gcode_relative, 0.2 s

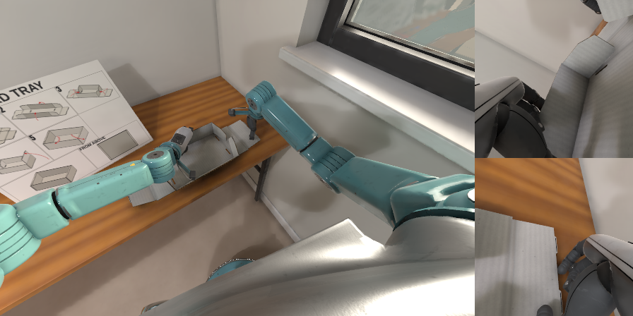R 575 -254 13, -22 10 -97, 88 -41 -24, 31, tips 16 16 107, 15 81 108, 6 44 75. L 609 -2 34, 53 -1 -85, -68 59 -44, 49, tips 9 -5 124, 13 -95 125, 6 -43 73. Base. Camera 150 -27 527, 53 -21 -82, -37 -93 0

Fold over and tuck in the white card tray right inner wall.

T1 G91 G1 X-0.7 Y5.3 Z14.2 A0.0 B0.0 C0.0 S29.7
T2 G91 G1 X0.0 Y0.0 Z0.0 A0.0 B0.0 C0.0 S51.8
